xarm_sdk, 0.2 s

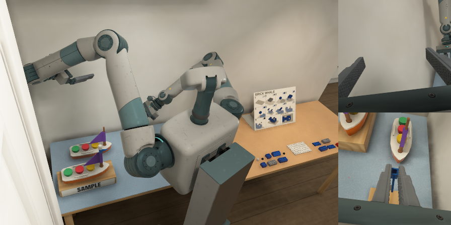R 593 -99 195, 24 71 -67, 95 -32 0, 14. L 668 159 640, 31 -91 -28, -90 -18 -41, 128. Camera -400 642 1317, 54 -56 -63, -65 -75 11
right.set_servo_cartesian([593.3, -98.8, 194.7, -179.8, -48.2, 70.9])
right.set_gripper_position(92)
left.set_servo_cartesian([667.9, 159.2, 639.6, -124.0, -60.5, -131.1])
left.set_gripper_position(850)

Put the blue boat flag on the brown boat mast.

right.set_servo_cartesian([624.4, -34.5, 216.6, -180.1, -48.3, 71.0])
right.set_gripper_position(45)
left.set_servo_cartesian([667.9, 159.2, 639.6, -123.9, -60.5, -131.2])
